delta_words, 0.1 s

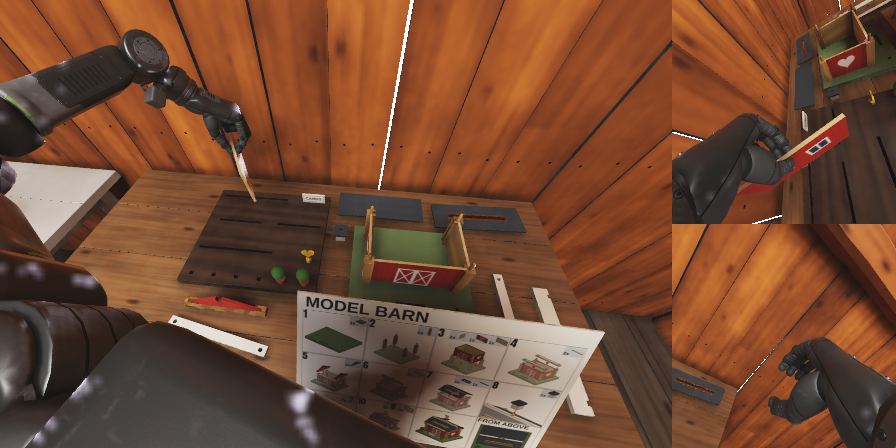R 498 136 166, 10 87 49, 18 -50 85, 40, tips 15 20 124, 21 74 125, 4 74 125, -12 75 122, -27 77 109. L -250 376 528, -3 100 -2, -94 -4 -33, 1, tips 17 -41 124, 22 -57 123, 5 -56 121, -10 -40 66, -22 -39 60. Base. Head 22 51. Camera 1426, 0 79 62, 100 0 0

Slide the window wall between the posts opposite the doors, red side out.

R up 1 tipaway 0 open 1t500500500i500499500m500500500r500500500l500500500 L right 2 up 17 near 8 cw 10 close 1t501484494i499507497m500506497r500500500l500500500 E500499
